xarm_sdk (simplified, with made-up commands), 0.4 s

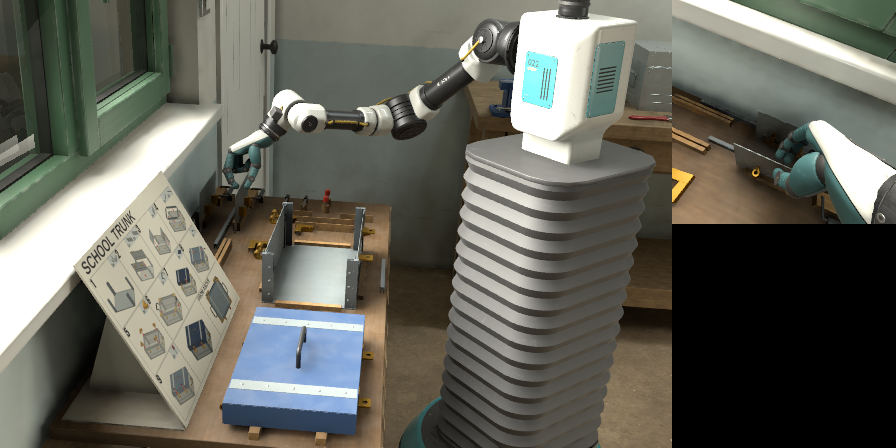R 516 -505 124, 21 27 -94, 78 -63 0, 13, tips 15 34 124, 23 62 125, 6 62 125, -9 40 66, -21 39 59. Base. Camera 1363 1081 765, -54 -75 -38, -82 57 4
arm.set_servo_cartesian([516.0, -505.4, 123.7, -179.8, -20.1, 50.9])
arm.set_gripper_position(114)
arm.move_thumb(15.2, 34.5, 123.6)
arm.move_index(23.1, 62.2, 124.9)
arm.move_middle(6.1, 62.4, 124.8)
arm.move_ring(-9.5, 40.2, 65.6)
arm.move_little(-21.4, 38.9, 59.2)
base.move(0.0, 0.0, 0.0)

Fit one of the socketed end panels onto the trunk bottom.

arm.set_servo_cartesian([516.8, -505.5, 111.7, -179.9, -20.0, 50.9])
arm.set_gripper_position(144)
arm.move_thumb(15.2, 31.5, 123.6)
arm.move_index(24.2, 62.5, 125.9)
arm.move_middle(6.4, 62.3, 125.7)
arm.move_ring(-10.5, 40.2, 65.6)
arm.move_little(-21.4, 38.9, 60.2)
